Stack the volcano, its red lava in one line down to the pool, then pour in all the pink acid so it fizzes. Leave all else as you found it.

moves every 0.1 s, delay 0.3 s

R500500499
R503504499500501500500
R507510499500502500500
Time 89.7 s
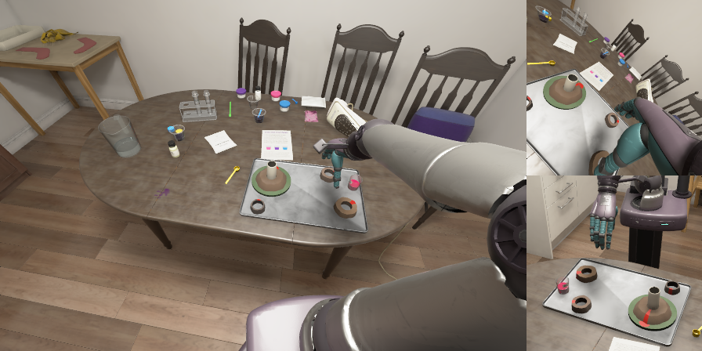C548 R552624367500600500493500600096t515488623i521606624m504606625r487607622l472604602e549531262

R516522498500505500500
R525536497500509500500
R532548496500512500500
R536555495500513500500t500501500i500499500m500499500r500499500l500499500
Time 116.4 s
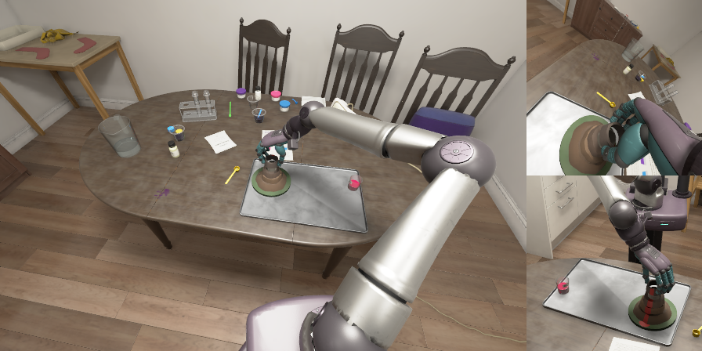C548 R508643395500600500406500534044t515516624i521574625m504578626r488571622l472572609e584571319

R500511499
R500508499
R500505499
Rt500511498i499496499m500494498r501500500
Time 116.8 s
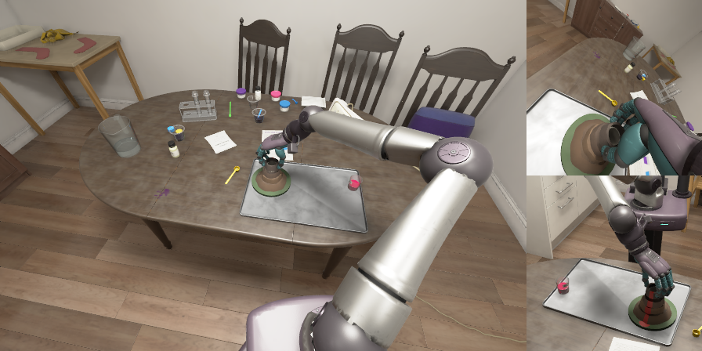C548 R508647395500600500406500534044t516516625i521574625m504577626r487570621l472572609e585572320

R500501499t500504500i500498500m500498500r501500500
Rt500499500i500501500m500501500r500501500l500501500
Rt500497500i500503500m500503500r499503500l500504500
Rt500495500i500505500m500505500r499505500l500506500
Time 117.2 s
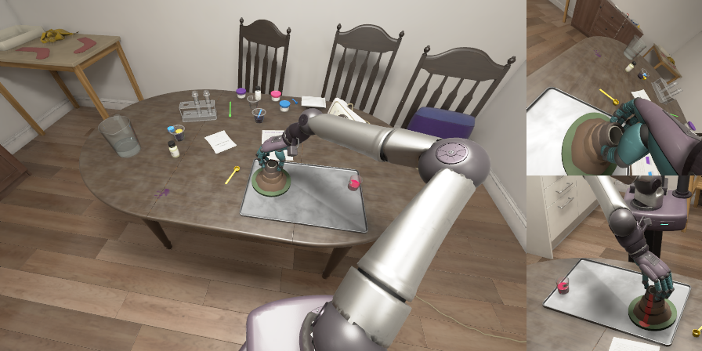C548 R508649395500600500406500534045t516516625i521574625m504577625r488570621l472572609e585573320

Rt499488500i500513500m500512500r500514501l501515500
Rt499491500m500509500r500514501
Rt499496500m501504500r500512500
hold
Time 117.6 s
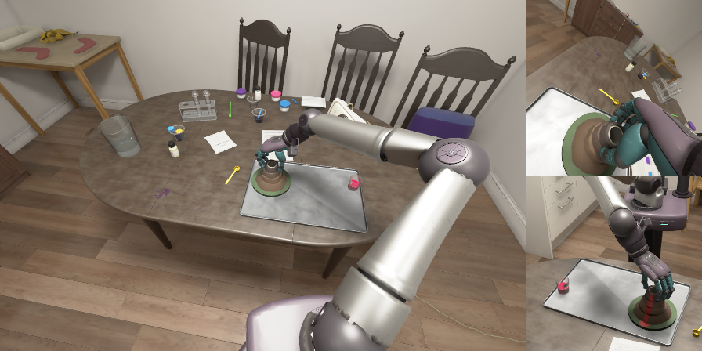C548 R508649395500600500406500534054t516511625i521579625m503582626r487574621l472578609e585573320

hold
R500491499
R501483499500501500500
R508471499499502500500
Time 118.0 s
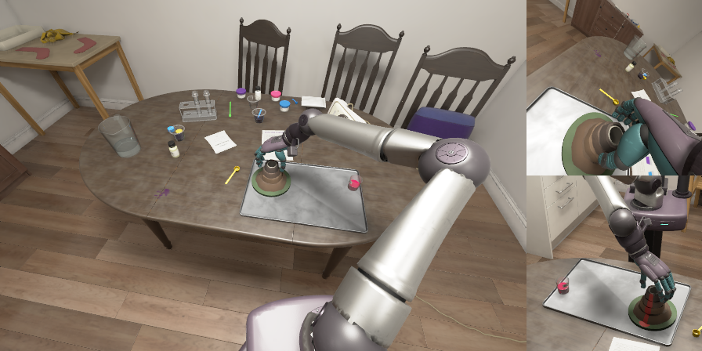C548 R508649395500600500406500534068t515505625i521588625m504588626r487589622l473589609e585573320

R517467499497504501500
R534472499493508503500
R549483498490511504500t500499499i500499500r500499500l499501500e520503482
R562493498488513506500t500504500i500497500m500499499
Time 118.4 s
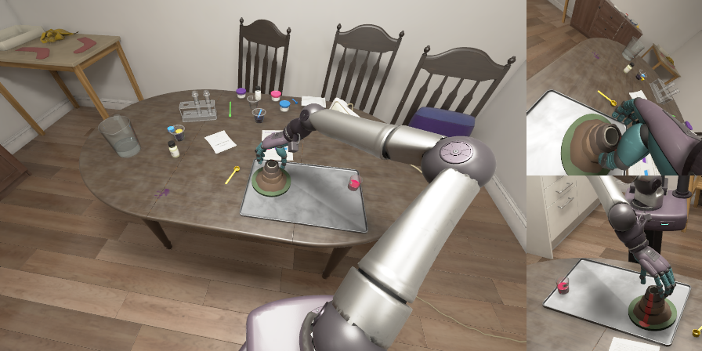C548 R509644395500600499406500535068t515505625i521588625m504588626r487589622l473589609e585571319

R569497498487514506500t500499500i500499500m500500499
R572499498487515507500t500501500m500499500
R572499497487515508500
R572500497488515508500
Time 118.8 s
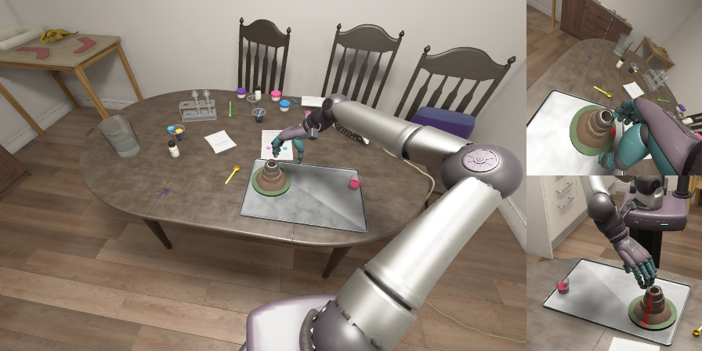C548 R525638394494599489411500546066t515507624i521587625m504588625r487588622l472590609e590570313

R572500497488515509500
R572501497489515509500e521519488
R572503497489515510500e521523489
R572509496489515510500e520527492
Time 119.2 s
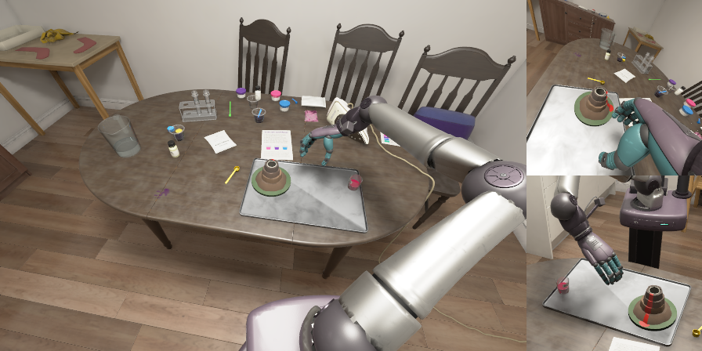C548 R548637393483596477420500560065t515507624i521587625m504587625r487588622l472590609e598574307

R571516496490515510500e519531495
R568525496491515510500
R561529496492513509500
R545526497494510507500
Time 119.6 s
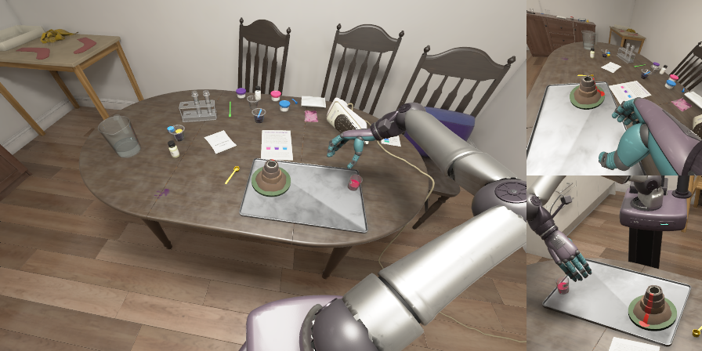C548 R571639392467590470432500573065t515507624i521587625m504587625r487588622l472590609e605581303

R529518497496506504500
R514509498498503502500
hold
hold
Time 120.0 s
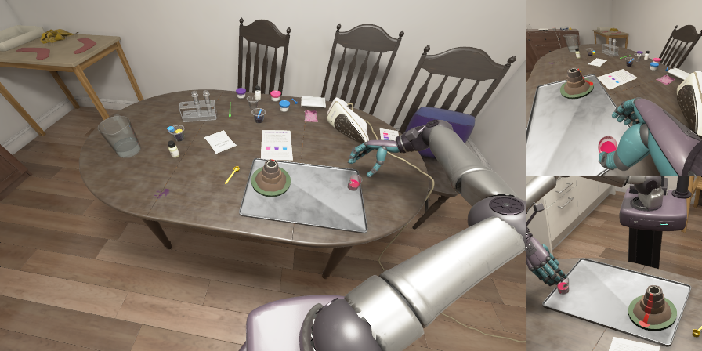C548 R589647391454583468443500582065t515507624i521587625m504587625r487588622l472590609e610592302

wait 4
R498503499
R496508498
R494517496501500500500
R492524495i500499500r500496500l500496500
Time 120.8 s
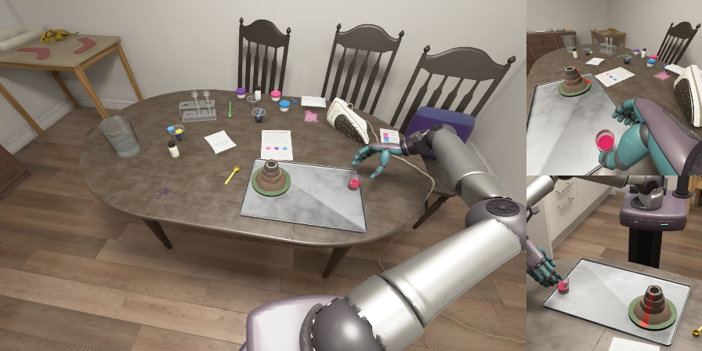C548 R592649391452582468444500583065t515507624i521587625m504587625r487588622l472590609e610594302

R491529494t500505500i500497500m500499500
R490529494i500495500m500495500r500496500l500496500
R492523495t500512500i500488500m500488500r500488500l500488500
R494515496t500511500i500488500m500488500r500488500l500488500
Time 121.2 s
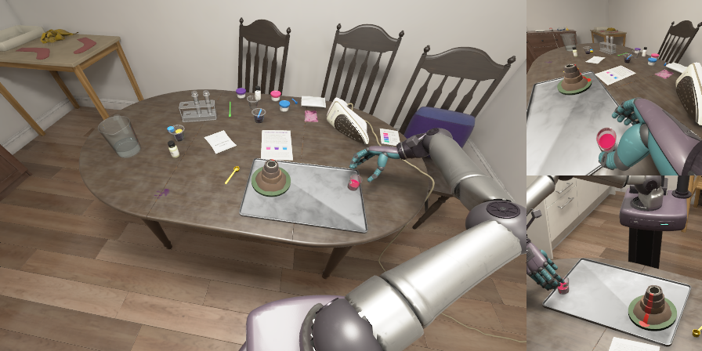C548 R590654390452582468445500583065t515507624i521587625m504587625r487587622l472588609e611596302

Rt500511500i500488500m500488500r500488500l500489500
Rt500510500i500488500m500487500r500488500l500490500
Rt500499500i500499500m499500500r500496500l500497500
Rt500504499i500500499
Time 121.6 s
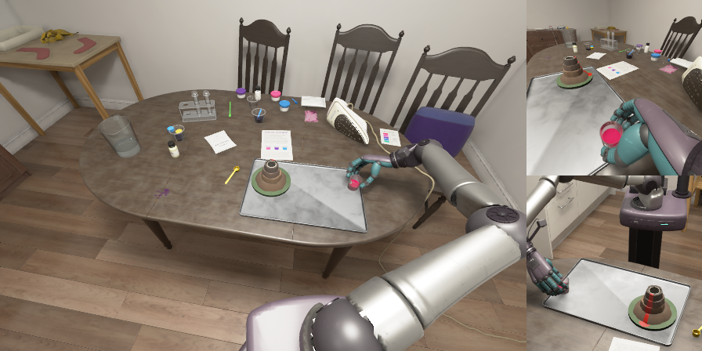C548 R588662389452582468444500583044t515517624i521576625m504576626r487575622l472576609e612598301

Rt500510498i500498499m500501499
Rt500511498i500496499m500498499
R497497500t500511498i500492499m500494499r500499500l500499500
R493492501501500499500r500497500l500497500
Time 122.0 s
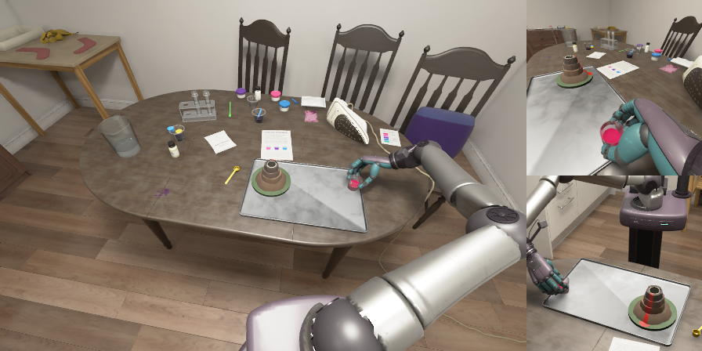C548 R588663389452582468444500583038t516519625i521572626m504572626r487567622l472569609e613599301

R485482502502500498500i499492499
R475471503503500497500t501511498
R466461504503500496500e493470494
R459454505503500495500
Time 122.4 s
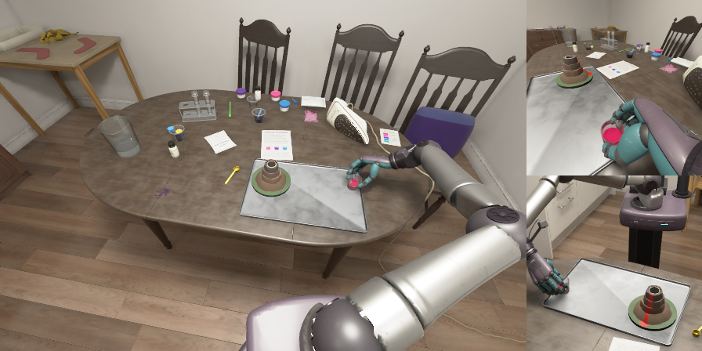C548 R587662389453582469444500583035t515521624i521572626m504572626r487567622l472569609e612598301

R455451506504500495500
R454451506504500495500
R453456506504500495500
R454465505504500494500
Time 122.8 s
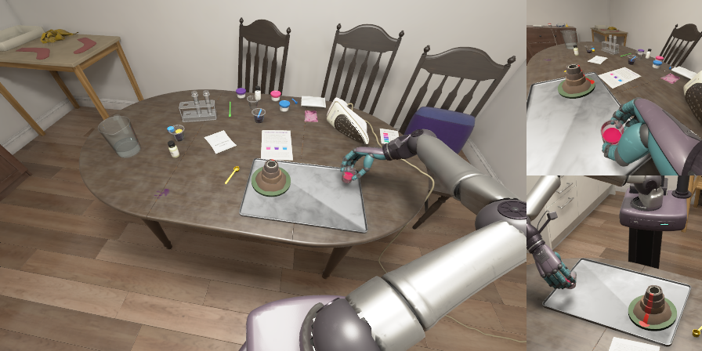C548 R578652391456585471444500583035t516521624i521571626m503572626r487565622l472567609e610589299

R453476506504500494500
R453487506504500494500
R453494506504500495500
R454498506504500495500e484486510
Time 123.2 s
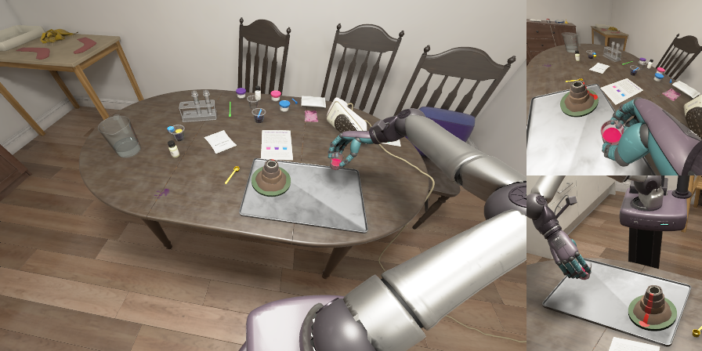C548 R563637393461589475444499583035t516521624i521571626m503571626r487565622l472567609e605577298

R454499506504500495500e483487511
R454499506504500495500e481486512
R454498506504500494500e478485513
R454498505504500494500
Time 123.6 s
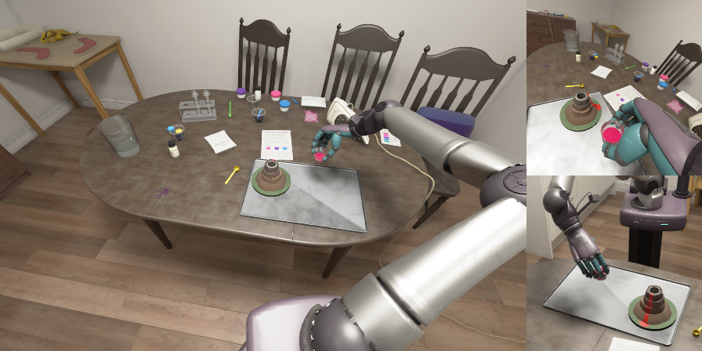C548 R549634396467592479444499583035t516521624i521571626m503571626r487565622l472567609e599570301

R453498506504500494500
R454499506504500495500
R456500506504500495500
R461501504504500496500
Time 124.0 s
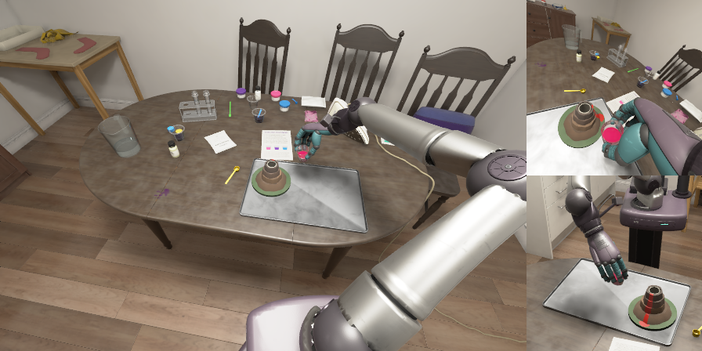C548 R534634398473595482444500583035t516521624i521571626m503571626r487565622l472567609e592565305

R470501503503500496500
R481503502t499511498
R489503501
hold
